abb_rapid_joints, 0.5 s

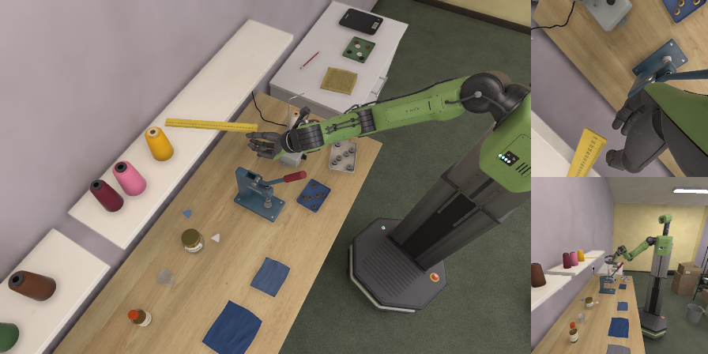R joints 27 40 97 -97 -137, 543 -553 1271, 54 -83 -11, -15 3 -99, 29, tips 14 25 124, 23 69 125, 6 69 125, -10 40 66. Torso joints 933. Camera 881 -30 2124, -29 -40 -87, -78 62 -2
MoveAbsJ [27.0,40.5,97.3,-97.4,-136.8], vmax, fine, tool0;
g_MoveTo 28.9;
Set_thumb [14.5,24.9,123.9];
Set_index [23.3,69.0,125.1];
Set_middle [5.9,68.7,124.8];
Set_ring [-9.7,40.4,65.8];
Set_torso [932.9];

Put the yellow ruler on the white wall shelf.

MoveAbsJ [24.1,44.6,97.1,-98.7,-133.9], vmax, fine, tool0;
Set_thumb [14.6,25.0,123.9];
Set_index [22.6,68.4,125.1];
Set_middle [5.3,69.1,124.8];
Set_ring [-9.8,40.8,65.4];
